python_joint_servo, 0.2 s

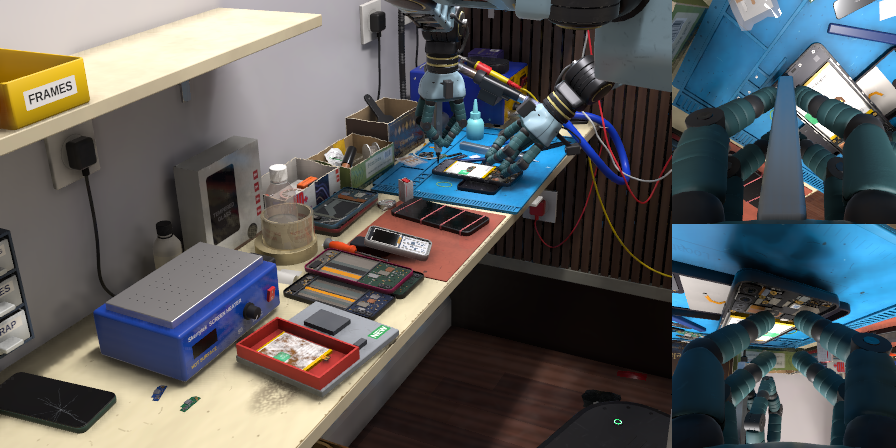R joints 33 47 -84 124 2 -49 -36, 377 -26 44, 54 47 -70, -66 75 0, 14, tips 18 -14 131, 19 15 131, -19 15 131, -19 -14 131. L joints 92 8 -118 77 -83 64 -57, 486 15 82, 2 2 -100, -56 -83 -3, 7, tips 19 13 131, 19 -10 131, -19 -5 130, -19 5 130. Torso joints 689. Base. Camera -528 1255 645, 66 -62 -42, -70 -71 -5
right.servo_j([0.574, 0.821, -1.475, 2.166, 0.030, -0.861, -0.633])
right.gripper.move(0.014)
right.move_thumb(0.018, -0.014, 0.131)
right.move_index(0.019, 0.015, 0.131)
right.move_middle(-0.019, 0.015, 0.131)
right.move_ring(-0.019, -0.014, 0.131)
left.servo_j([1.604, 0.140, -2.058, 1.338, -1.442, 1.124, -0.997])
left.gripper.move(0.007)
left.move_thumb(0.019, 0.013, 0.131)
left.move_index(0.019, -0.010, 0.131)
left.move_middle(-0.019, -0.005, 0.130)
left.move_ring(-0.019, 0.005, 0.130)
torso.move(0.689)
base.move(0.000, 0.000, 0.000)

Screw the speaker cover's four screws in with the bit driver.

right.servo_j([0.567, 0.813, -1.478, 2.144, 0.022, -0.851, -0.630])
right.gripper.move(0.019)
right.move_thumb(0.019, -0.016, 0.132)
right.move_index(0.019, 0.019, 0.133)
right.move_ring(-0.019, -0.015, 0.131)
left.servo_j([1.614, 0.099, -2.082, 1.308, -1.393, 1.113, -0.341])
left.gripper.move(0.000)
left.move_thumb(0.019, -0.002, 0.125)
left.move_index(0.018, 0.016, 0.116)
left.move_middle(-0.019, 0.015, 0.118)
left.move_ring(-0.019, -0.016, 0.118)
